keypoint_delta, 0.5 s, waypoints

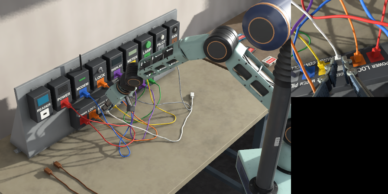R -159 1115 1485, -42 82 39, -67 0 -74, 15. Base. Camera 1209, 0 58 81, 100 0 0

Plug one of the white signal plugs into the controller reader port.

R490499509489500491509500512 B500500500
